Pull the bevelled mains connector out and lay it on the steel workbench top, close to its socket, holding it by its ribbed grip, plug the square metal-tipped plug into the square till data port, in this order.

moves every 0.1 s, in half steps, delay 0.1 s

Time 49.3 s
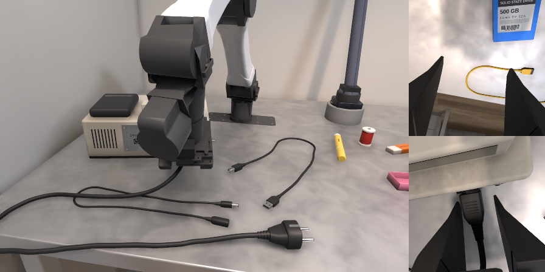C526 R492567378500589545600500499039 L661551333500600503599501484075

hold
hold
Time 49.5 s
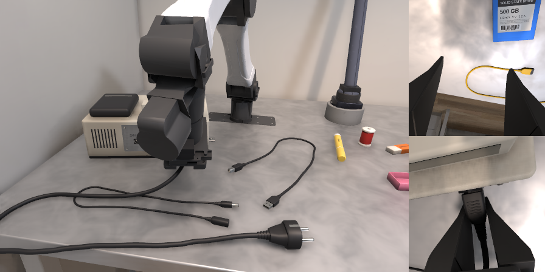C526 R491567377499589545600501499019 L661551333500600503599501484075

R501504503
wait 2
R506512475498500499500
R511520449492500499500
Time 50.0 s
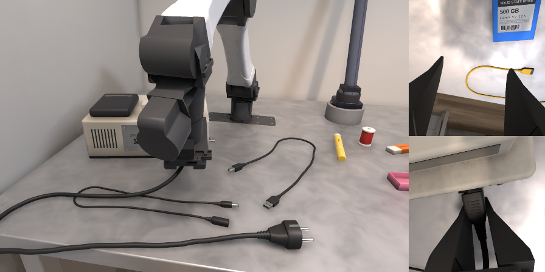C526 R492567377500589546600500499019 L661551333500600503599501484075

R514518433484500499500
R523512421471498499500
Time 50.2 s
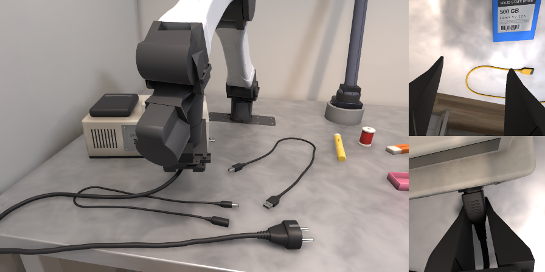C526 R492567377501587550600499499019 L661551333500600503599501483075

R531508409463500498500
R536506400457500496500
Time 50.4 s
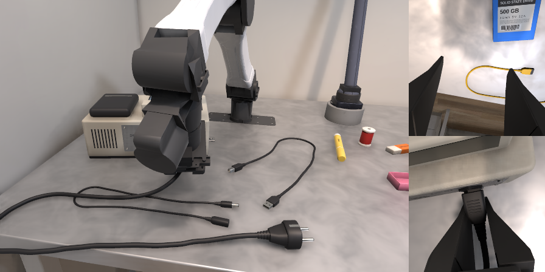C526 R492567377502586552600499498019 L661551333500600503599501484075

R541506391451498494500
R542504388449498493500
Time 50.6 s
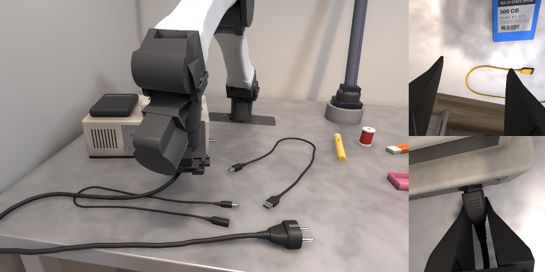C526 R492567376502586550600498498019 L661551333500600503599501484075

R543506398
R531506447475502494500
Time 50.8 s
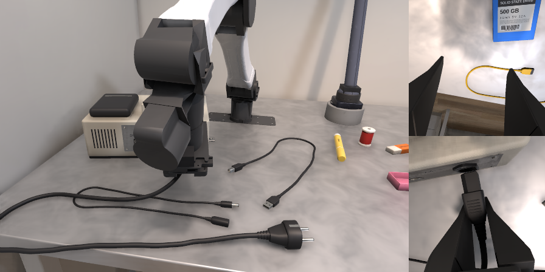C526 R497567364503594535600497502019 L661551333500600503599501484075

R508506477
hold
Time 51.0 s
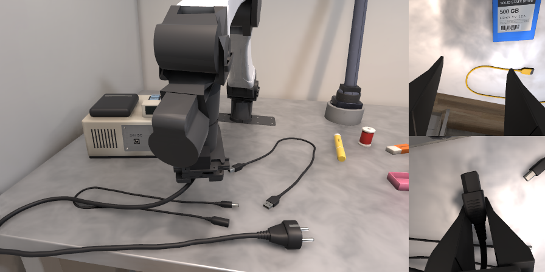C526 R498568362504595532600495501019 L661551333500600503599501484075

R500498494
hold
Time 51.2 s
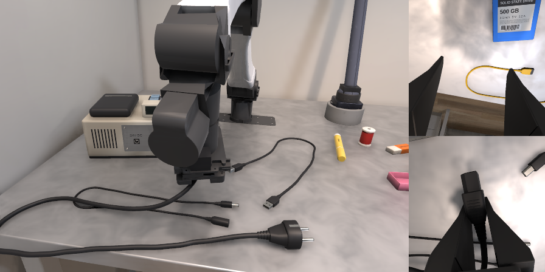C526 R498568362504595532600495501019 L661551333500600503599501484075

R500500494
R499506497499504502500
R498512506503504505500
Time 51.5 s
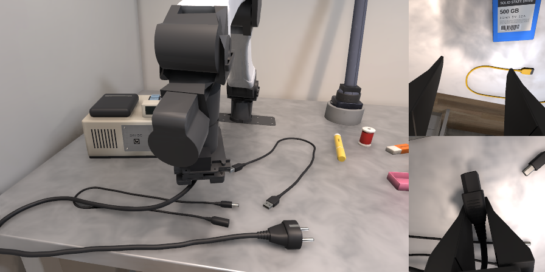C526 R498568362504595531600496501019 L661551333500600503599501484075

R498522512507502504500
R497530514511502504500
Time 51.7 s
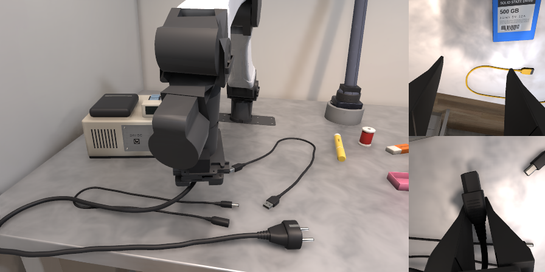C526 R498571363502594534600498500019 L661551333500600503599501484075

R499530510511500504500
R501528509508500503500
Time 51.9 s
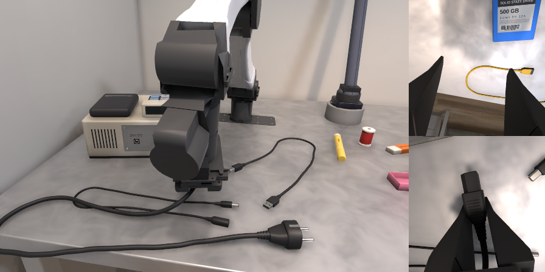C526 R498573364501593537600499499019 L661551333500600503599501484075

R502522507
R501514504502500501526
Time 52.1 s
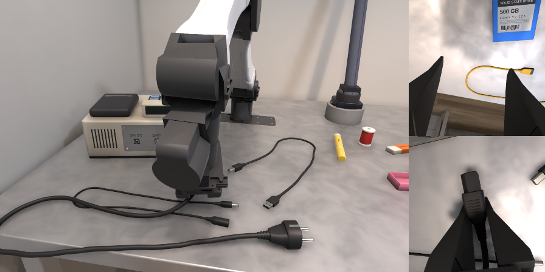C526 R498575364501593537600499499019 L661551333500600503599501484075

R502508501
hold
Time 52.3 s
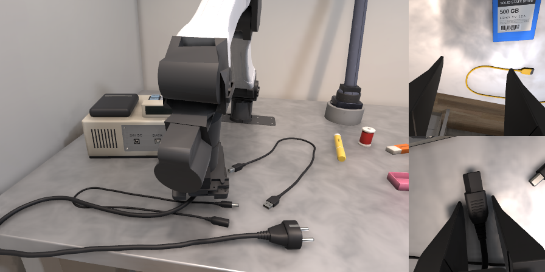C526 R499575364502593538600498499045 L661551333500600503599501484075

R491508501
hold
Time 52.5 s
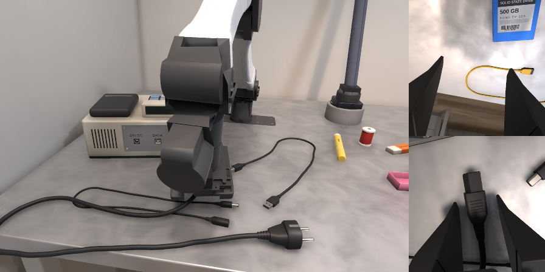C526 R499575364502593538600498499045 L661551333500600503599501484075

hold
hold
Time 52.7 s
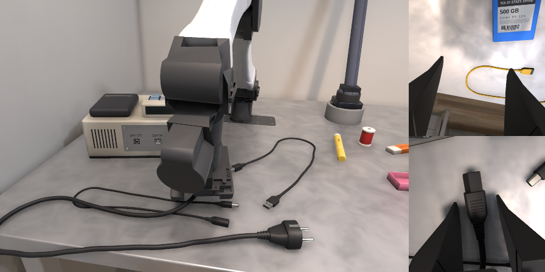C526 R499575364502593538600498499045 L661551333500600503599501484075

R492498497501498504500
R494484494
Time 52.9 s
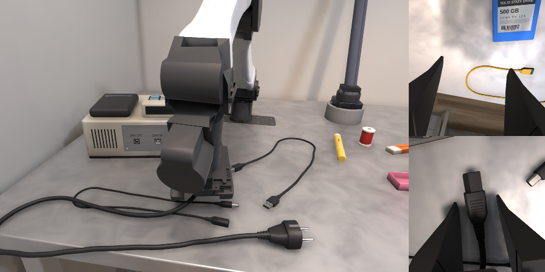C526 R499574364501593538600499499045 L661551333500600503599501484075

R496470492495492503500
R504458495489480501500
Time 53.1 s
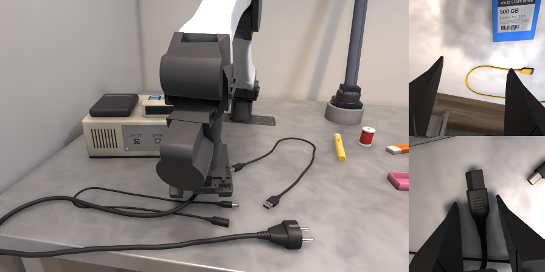C526 R499572364501593537600499501045 L661551333500600503599501484075

R515454501491464497500
R524454504494448492500
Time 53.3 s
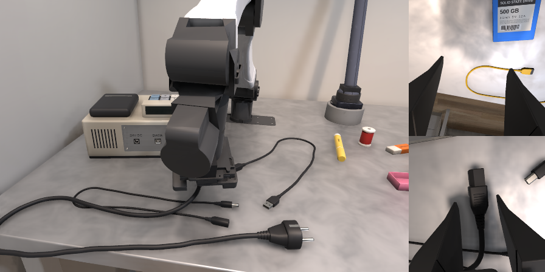C526 R500568363498594533599498512045 L661551333500600503599501484075

R533468509496434488500
R537480517495422484497
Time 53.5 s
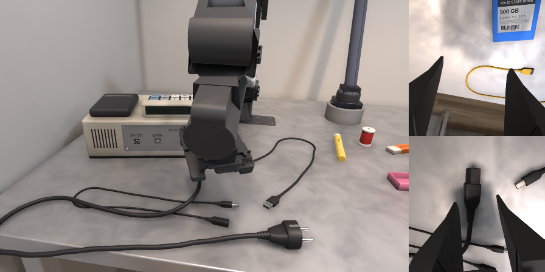C526 R503565364495595531594494533045 L661551333500600503599501484075

R538488519493418483500
R538492517489418483497
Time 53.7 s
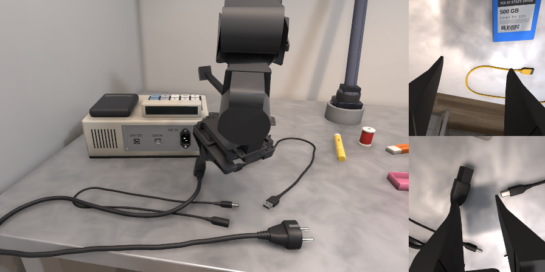C526 R507564366493596528581489558042 L661551333500600503599501484075

R537496517487416483500
R533500515489416482497
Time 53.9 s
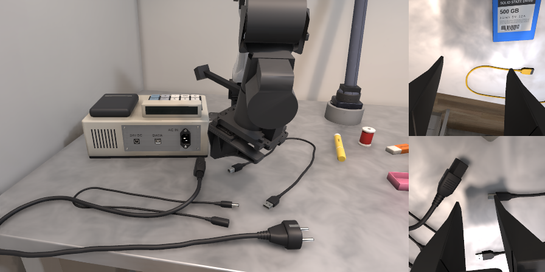C526 R511563368492598519554488583037 L661551333500600503599501484075

R530506512489416482500
R526510511489416482500
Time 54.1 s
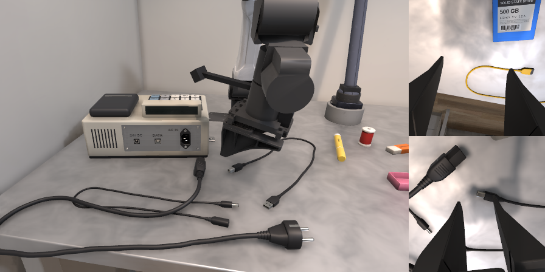C526 R514564369493599514527489596037 L661551333500600503599501484075

R524512510489416483500
R523512508489420483500
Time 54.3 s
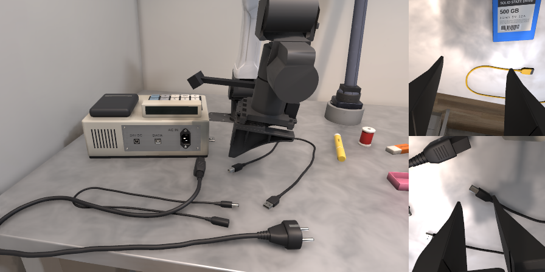C526 R515565370495599510506490599037 L661551333500600503599501484075

R521512507489428483500
R515508507490440486497
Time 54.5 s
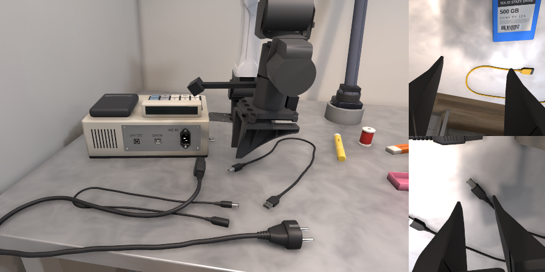C526 R517566370498600506481494598037 L661551333500600503599501484075

R511506506493454489500
R505504504496472492500
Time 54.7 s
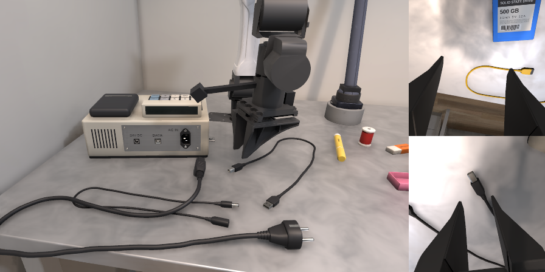C526 R518567371501600503464498593034 L661551333500600503599501484075

R502502501497486497500
hold
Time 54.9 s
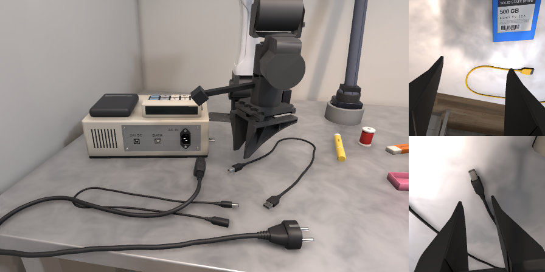C526 R518567371502600502458499591034 L661551333500600503599501484075

hold
R497510503501500498500
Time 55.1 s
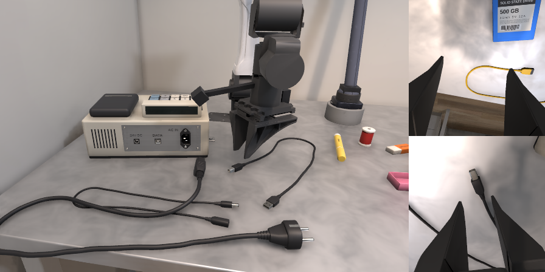C526 R518567371502600502458499591034 L661551333500600503599501484075

R495522503503500499500
R493532502
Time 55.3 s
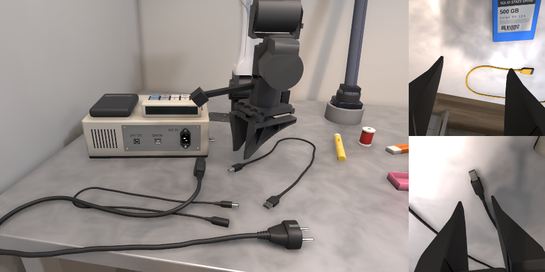C526 R518569371500600499461500592034 L661551333500600503599501484075

R496538501
R497536503501502498500
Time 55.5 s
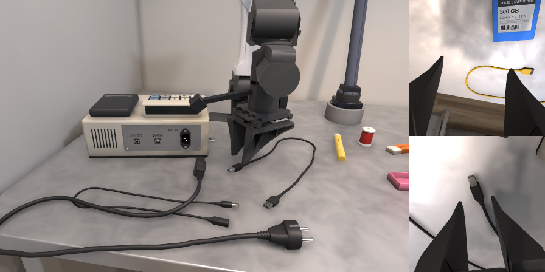C526 R517573371502600503458498591034 L661551333500600503599501484075

R499532504
R499524502
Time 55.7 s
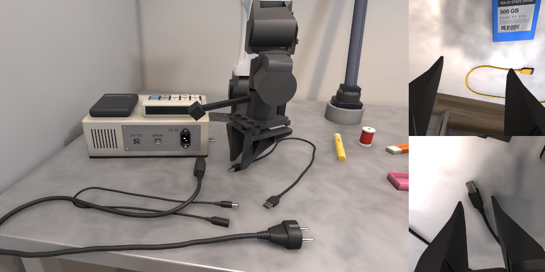C526 R517575371503600503459498591034 L661551333500600503599501484075

R500518500
hold
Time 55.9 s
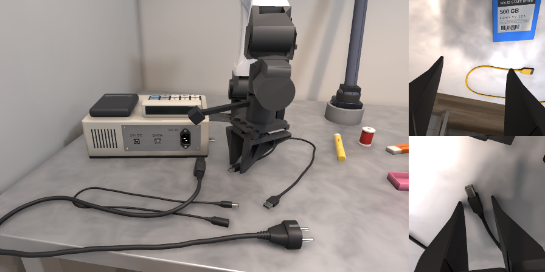C526 R517576371503600503458498591034 L661551333500600503599501484075

R499508502500500500467
hold
